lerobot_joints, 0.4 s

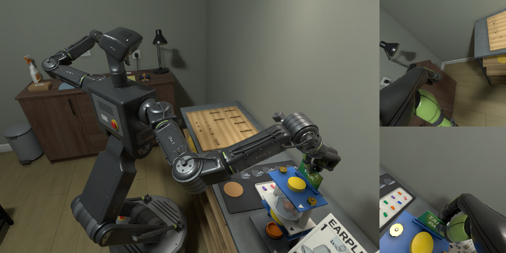R joints 95 120 -68 82 89 -75 -9, 196 -735 324, 5 -3 -100, 86 -51 6, 0, tips 15 39 124, 22 53 125, 6 51 126, -10 43 56, -22 42 50. L joints 62 115 -35 112 108 -75 7, 312 482 386, 0 0 -100, -100 0 0, 96, tips 15 12 123, 21 -106 124, 4 -106 125, -13 -107 122, -28 -104 102. Torso joints 395. Base. Camera -415 -793 815, 61 57 -55, 67 -74 -3
{"right_j1.pos": 94.9, "right_j2.pos": 119.7, "right_j3.pos": -68.0, "right_j4.pos": 82.1, "right_j5.pos": 89.5, "right_j6.pos": -75.4, "right_j7.pos": -8.7, "right_grip.pos": 0, "right_thumb_x.pos": 14.6, "right_thumb_y.pos": 39.4, "right_thumb_z.pos": 124.0, "right_index_x.pos": 22.4, "right_index_y.pos": 52.8, "right_index_z.pos": 125.1, "right_middle_x.pos": 6.3, "right_middle_y.pos": 51.4, "right_middle_z.pos": 125.6, "right_ring_x.pos": -9.9, "right_ring_y.pos": 42.8, "right_ring_z.pos": 56.0, "right_little_x.pos": -21.8, "right_little_y.pos": 41.6, "right_little_z.pos": 50.4, "left_j1.pos": 62.0, "left_j2.pos": 114.8, "left_j3.pos": -35.1, "left_j4.pos": 111.7, "left_j5.pos": 108.5, "left_j6.pos": -75.0, "left_j7.pos": 6.7, "left_grip.pos": 100, "left_thumb_x.pos": 15.0, "left_thumb_y.pos": 12.0, "left_thumb_z.pos": 123.1, "left_index_x.pos": 21.1, "left_index_y.pos": -105.7, "left_index_z.pos": 124.2, "left_middle_x.pos": 4.0, "left_middle_y.pos": -106.2, "left_middle_z.pos": 125.3, "left_ring_x.pos": -12.5, "left_ring_y.pos": -106.9, "left_ring_z.pos": 121.5, "left_little_x.pos": -28.1, "left_little_y.pos": -104.4, "left_little_z.pos": 102.2, "t1.pos": 394.8, "forward.pos": 0.0, "left.pos": 0.0, "turn_left.pos": 0.0}

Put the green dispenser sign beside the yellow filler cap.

{"right_j1.pos": 94.6, "right_j2.pos": 119.8, "right_j3.pos": -68.1, "right_j4.pos": 83.1, "right_j5.pos": 88.9, "right_j6.pos": -75.1, "right_j7.pos": -9.3, "right_grip.pos": 0, "right_thumb_x.pos": 14.6, "right_thumb_y.pos": 57.6, "right_thumb_z.pos": 116.9, "right_index_x.pos": 20.9, "right_index_y.pos": 43.9, "right_index_z.pos": 121.5, "right_middle_x.pos": 5.4, "right_middle_y.pos": 42.3, "right_middle_z.pos": 120.6, "right_ring_x.pos": -10.0, "right_ring_y.pos": 43.0, "right_ring_z.pos": 55.9, "right_little_x.pos": -21.3, "right_little_y.pos": 41.2, "right_little_z.pos": 50.7, "left_j1.pos": 62.0, "left_j2.pos": 114.8, "left_j3.pos": -35.1, "left_j4.pos": 111.7, "left_j5.pos": 108.5, "left_j6.pos": -75.0, "left_j7.pos": 6.7, "left_grip.pos": 100, "left_thumb_x.pos": 15.0, "left_thumb_y.pos": 12.0, "left_thumb_z.pos": 123.1, "left_index_x.pos": 21.1, "left_index_y.pos": -105.6, "left_index_z.pos": 124.2, "left_middle_x.pos": 4.0, "left_middle_y.pos": -106.2, "left_middle_z.pos": 125.3, "left_ring_x.pos": -12.6, "left_ring_y.pos": -106.9, "left_ring_z.pos": 121.5, "left_little_x.pos": -28.2, "left_little_y.pos": -104.3, "left_little_z.pos": 102.2, "t1.pos": 394.8, "forward.pos": 0.2, "left.pos": 0.0, "turn_left.pos": 0.0}
